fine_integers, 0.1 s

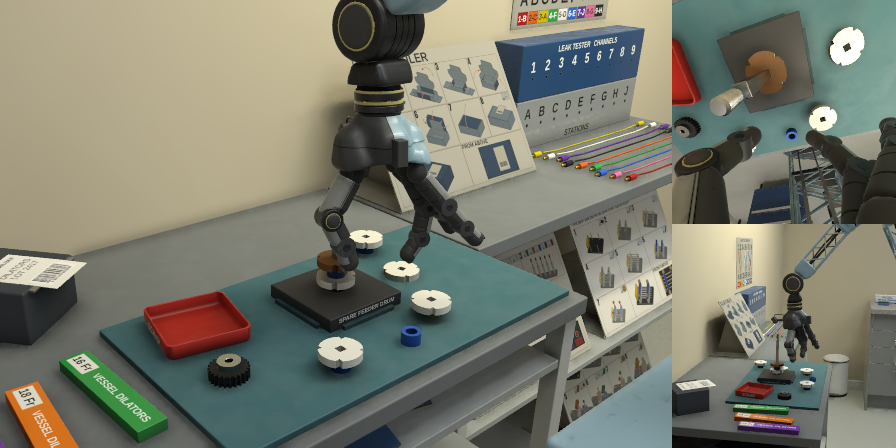R 556 36 115, -10 3 -99, -31 -95 0, 59, tips 0 -43 175, 30 121 160, 0 40 178, -30 122 160. Camera -60 639 505, 70 -60 -38, -65 -76 2
55611,3580,11547,-30823,4925,1647,5948,0,-4268,17545,3034,12111,15964,0,4010,17772,-3035,12193,15951

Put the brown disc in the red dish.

60143,3732,14211,-30945,3024,2797,6235,0,-4330,17546,3034,12381,15742,0,4105,17773,-3034,12521,15665
